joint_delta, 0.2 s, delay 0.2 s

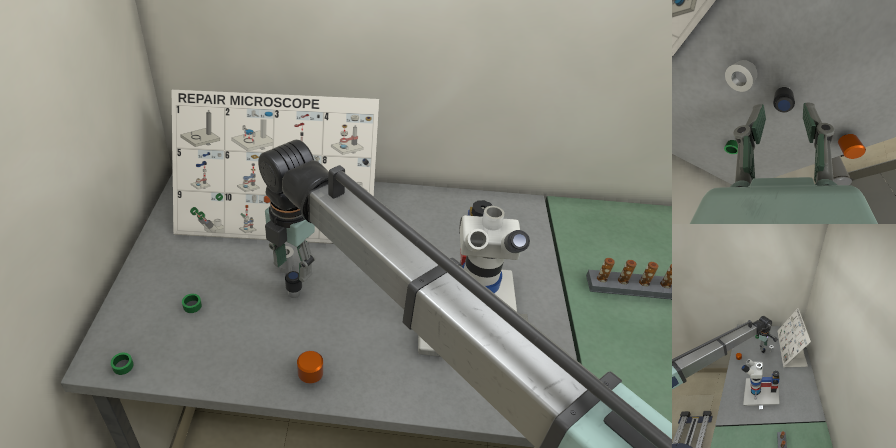R joints 46 91 203 203 0 -91 75, 656 -619 80, 0 0 -100, -86 50 0, 49. Torso joints 587. Base. Camera 486 142 891, 9 -73 -67, -99 -12 1

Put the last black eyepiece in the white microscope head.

R500477500500500523500500 B500500500
